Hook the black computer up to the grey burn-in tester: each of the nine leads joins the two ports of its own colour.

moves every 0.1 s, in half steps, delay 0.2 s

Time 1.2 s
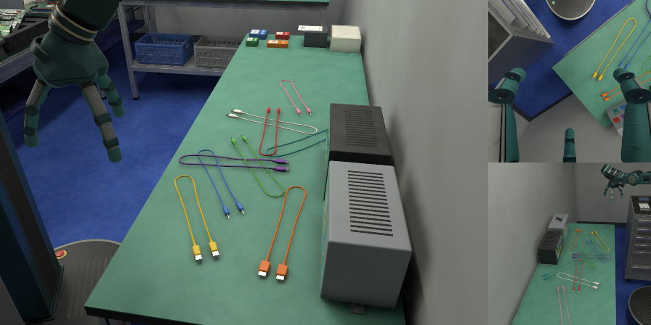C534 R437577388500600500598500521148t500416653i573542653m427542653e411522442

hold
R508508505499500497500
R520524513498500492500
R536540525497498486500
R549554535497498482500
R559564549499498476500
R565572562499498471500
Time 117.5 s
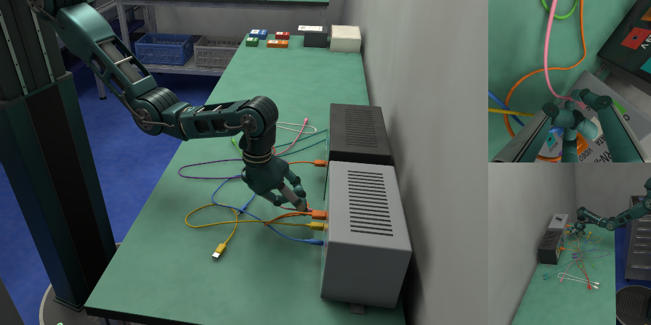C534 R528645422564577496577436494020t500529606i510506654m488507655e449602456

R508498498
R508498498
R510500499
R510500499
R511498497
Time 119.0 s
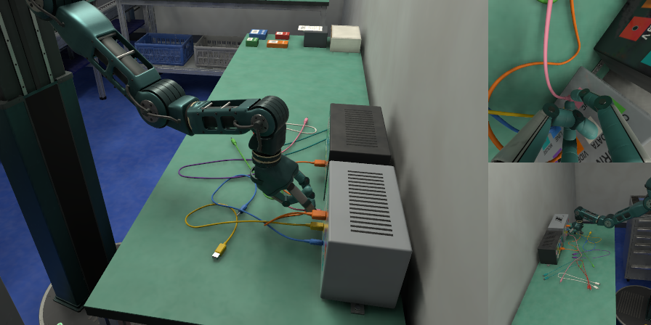C534 R533644420563578496577437493020t500529606i509505653m488507655e454596454

R527500498
R523500500
R516502501
R511502502t500500499
R511502502
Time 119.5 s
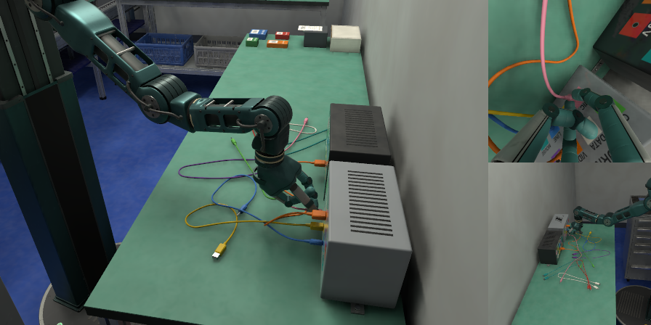C534 R534644420563578495577437493019t500529606i511506654m490506654e455595454

R511500502
hold
hold
R516500501
R522500499
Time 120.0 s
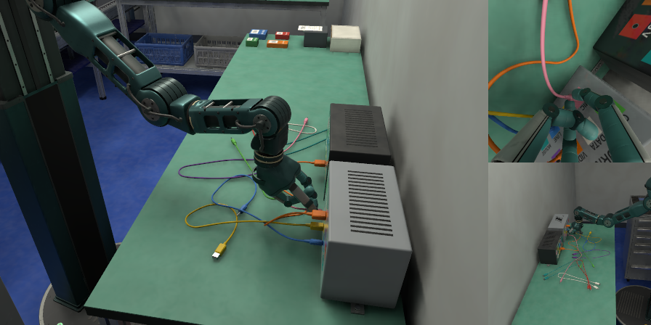C534 R534644420563577495577437493020t500529605i511507654m490506654e454596454

R525500497
R530500498
R533502497
R534500498
R532500499
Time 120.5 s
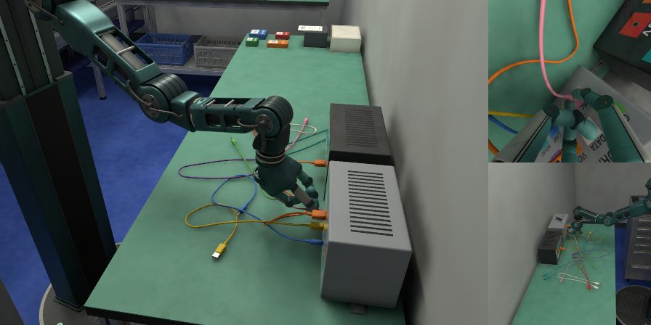C534 R534644420563578496578437493019t500529605i512507655m491505653e456594453

R526500500
R517500503
R507500504
R507500504
hold
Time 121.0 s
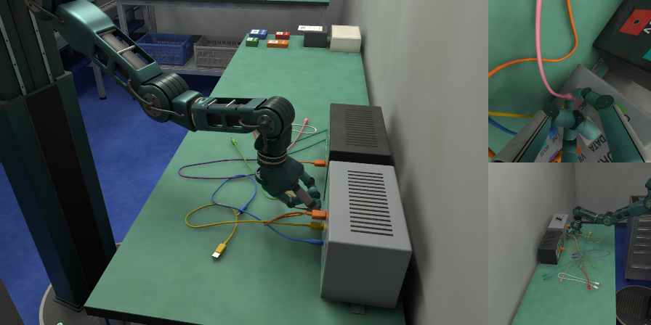C534 R535644420563577495577437493019t500529605i513508655m492505653e455594454

hold
hold
R510500504t500500501i503502500m496502499
Rt500500499i508504500m490506499
Ri510506500
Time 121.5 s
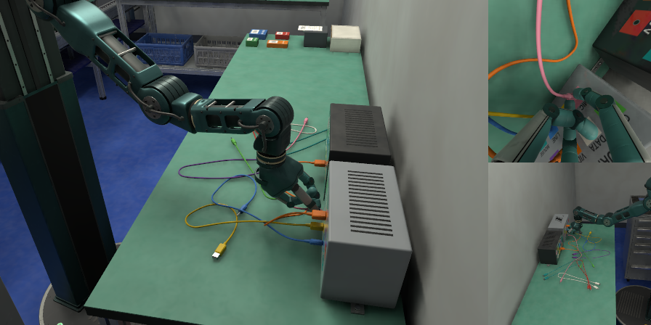C534 R535645420563577495577437493020t500529606i514508655m491505653e455594454

Rt500500499i507504500m490506498
Ri501500499m494503500
Rt500500501i497498498m498501501
Rt500500502m501500502
hold
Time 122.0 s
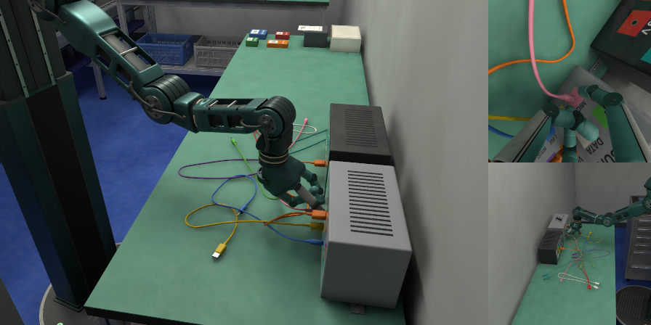C534 R536644420564577495577436494034t500529605i521512654m480512651e455594454

hold
R488504504499506497500
R476508508498510496500
R470508510499512494500
R474506507499512494500
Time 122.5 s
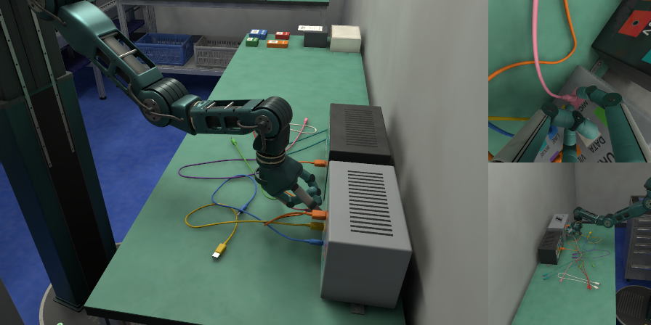C534 R533645421564576492576435491032t500529607i519511653m481511653e452599456

R483506504499508497500
hold
hold
hold
Ri492495500m508495500
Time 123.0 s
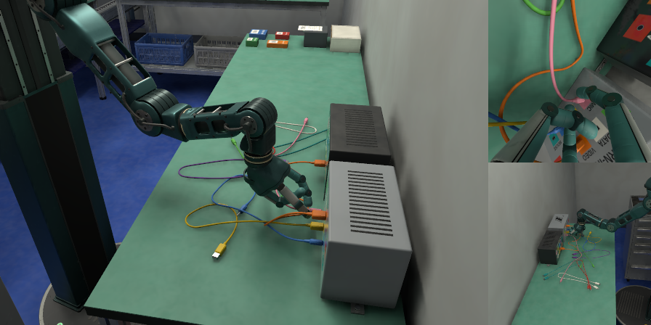C534 R530646422566574488573433487032t500529607i519511653m481511653e448604458

Ri490494499m510494500
hold
hold
Rm503498499
Rm504498498
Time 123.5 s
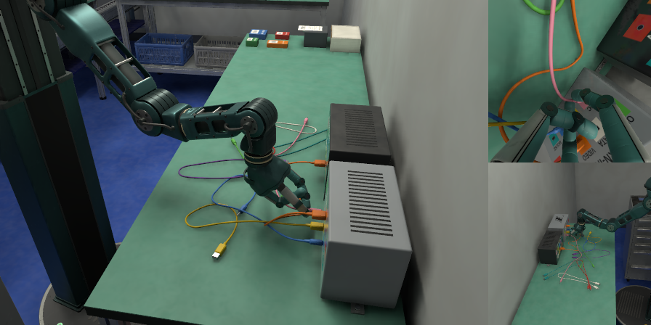C534 R530646422566574488573433487019t500529607i510506653m489506653e448604458

Ri498499500m505497498
Rm506496497
Ri497498500m507496496
Rt500500499i497498499m508495496
Rt500500498i496498498m508495495
hold
R502500501
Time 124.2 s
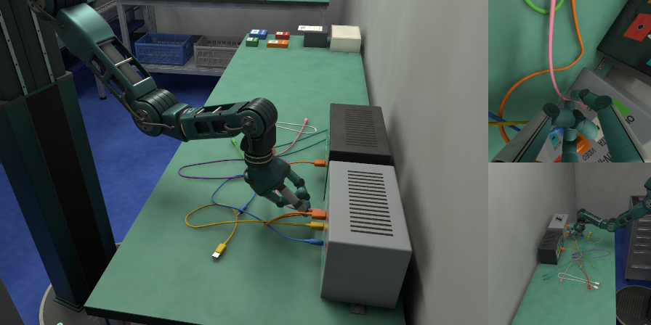C534 R530646422566574488573433487017t500529606i509505653m490505653e448604458

R506500499
R512500496
R518500495t500500502i499500499m501500500
R521500497
R527498495i498499498
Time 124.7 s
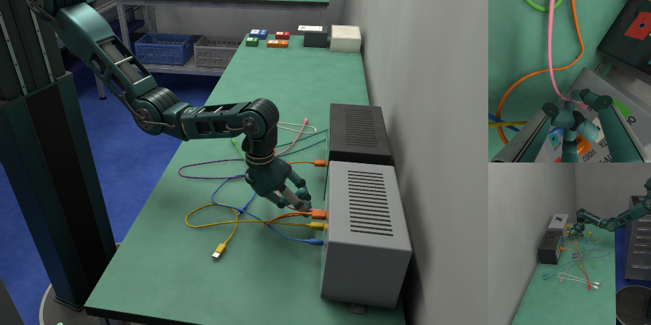C534 R530647421565575488574434487017t500529605i510506653m491505652e449603457

R529498495i497498498
Rt500500499i496498498
R527498495t500500498i495497499
hold
hold
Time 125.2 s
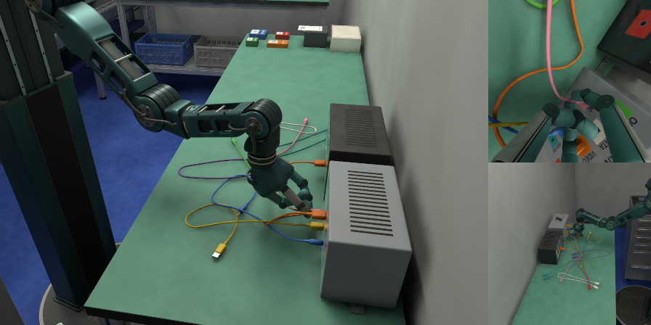C534 R532647421565575488574434487017t500529606i510506652m491505652e451601457

hold
R513500499
R506500499
R500502500
R494502501t500500502i499500500
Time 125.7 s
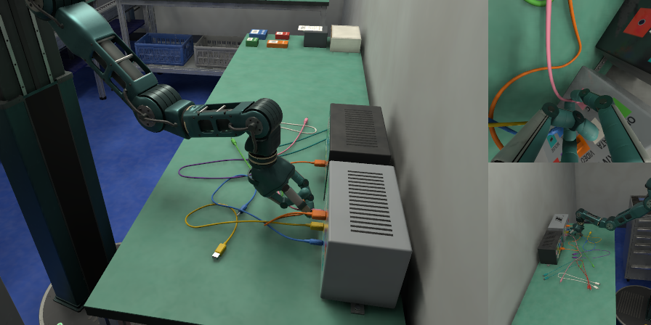C534 R532646421565575488574433487017t500529605i509505653m491505653e451601457

R494500501i499499499m502499499
Rt500501500m503498498
Rt500500499i498499498m505497497
Ri497498497m506497496
Ri507504499m496502499
Rt500500501i510506499m490506499
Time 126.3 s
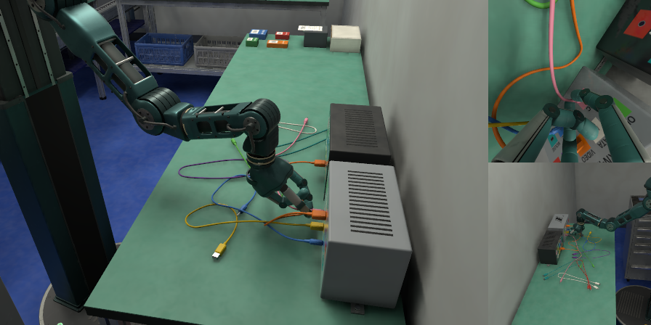C534 R531646421566574488573433487018t500529605i510506652m490506653e449603457

R497500501i510506499m490506499
Ri507504501m491505501
Ri502501501m497502501
Rm500500501
hold
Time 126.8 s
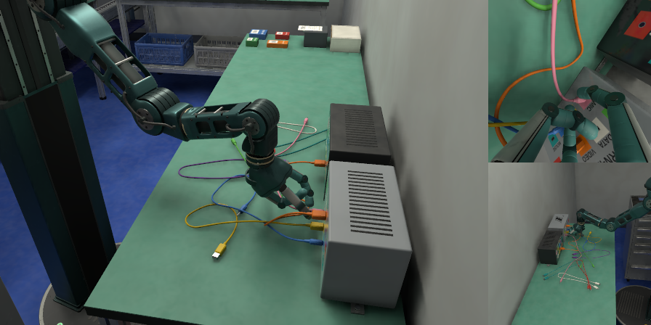C534 R531647421566574488573433487034t500529606i520512652m480512652e449603457

Ri499499500
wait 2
R485486505499500494500
R469472511494500487500
R460458522489500476500
R455444533484498466500
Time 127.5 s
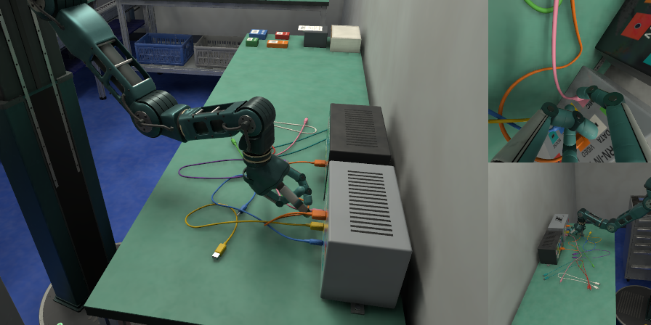C534 R528644422569571487570430488032t500529606i519511652m481511652e445608459

R455432552484494466500
R458426570487490468500
R460434586489484469500
R460448598490480470500
R459466607493478474500
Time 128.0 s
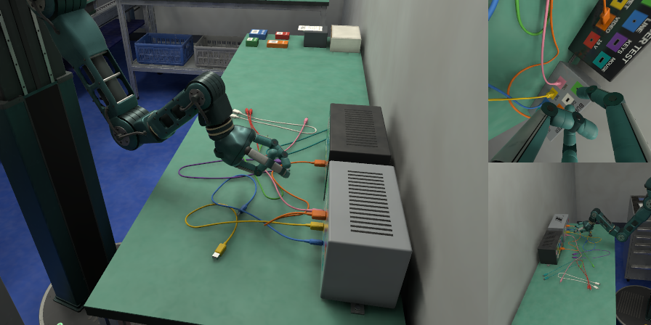C534 R516625438588545485546411503032t500529606i519511652m481511652e426622472

R457480610495476478500
R456490612498476485500
R457496610501478491500
R464500595502480494500
R470502578499484494500
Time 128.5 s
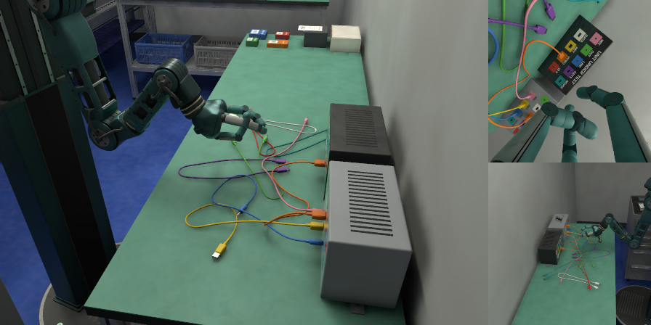C534 R504619469596529502528405514032t500529606i519511652m481511652e407629484

R477502559500490496500
R484500540
R492500521
hold
R500502500498500499500
